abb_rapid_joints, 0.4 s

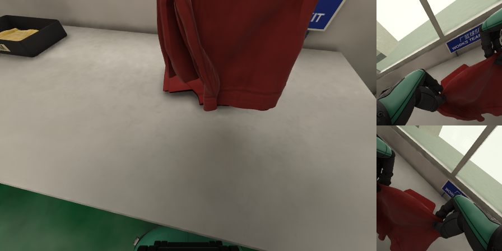R joints 138 58 -80 107 -88 85 -132, 525 -176 1114, 7 13 -99, 99 12 8, 2, tips 17 32 124, 22 49 125, 5 49 125, -13 49 122, -28 49 109. L joints 133 27 -73 101 80 -98 76, 508 -3 1115, 8 -12 -99, -100 -2 -8, 2, tips 18 -34 124, 22 -52 126, 3 -51 125, -13 -48 122, -28 -49 109. Torso joints 130. Base. Head 0 38. Camera 206 -2 1151, 58 0 -81, 0 -100 0
T_ROB_R: MoveAbsJ [138.0,58.1,-80.4,107.4,-87.8,85.4,-132.3], vmax, fine, tool0;
T_ROB_R: g_MoveTo 2.0;
T_ROB_R: Set_thumb [17.1,32.4,124.5];
T_ROB_R: Set_index [21.6,49.4,125.4];
T_ROB_R: Set_middle [5.4,49.3,125.3];
T_ROB_R: Set_ring [-13.0,48.7,121.8];
T_ROB_R: Set_little [-27.7,49.0,109.4];
T_ROB_L: MoveAbsJ [133.0,27.1,-72.9,101.3,79.8,-97.6,76.1], vmax, fine, tool0;
T_ROB_L: g_MoveTo 2.0;
T_ROB_L: Set_thumb [17.7,-34.4,124.5];
T_ROB_L: Set_index [22.1,-52.0,126.2];
T_ROB_L: Set_middle [3.2,-50.8,125.1];
T_ROB_L: Set_ring [-12.9,-48.4,122.4];
T_ROB_L: Set_little [-27.9,-49.4,109.5];
Set_torso [129.7];
Set_base [0.0,0.0,0.0];
Set_head [0.0,37.9];

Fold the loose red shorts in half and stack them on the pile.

T_ROB_R: MoveAbsJ [138.1,58.2,-80.4,107.3,-87.8,85.4,-132.4], vmax, fine, tool0;
T_ROB_R: g_MoveTo 0.0;
T_ROB_R: Set_thumb [19.5,69.1,107.4];
T_ROB_R: Set_index [18.0,28.9,114.5];
T_ROB_R: Set_middle [5.1,39.7,120.1];
T_ROB_R: Set_ring [-12.6,47.2,121.1];
T_ROB_R: Set_little [-27.1,49.8,109.2];
T_ROB_L: MoveAbsJ [133.0,27.0,-72.8,101.2,79.8,-97.7,76.2], vmax, fine, tool0;
T_ROB_L: g_MoveTo 0.0;
T_ROB_L: Set_thumb [20.3,-71.4,106.4];
T_ROB_L: Set_index [18.0,-27.9,114.2];
T_ROB_L: Set_middle [4.8,-42.6,120.4];
T_ROB_L: Set_ring [-12.4,-47.7,121.2];
T_ROB_L: Set_little [-28.0,-49.4,109.5];
Set_base [0.0,0.3,0.0];
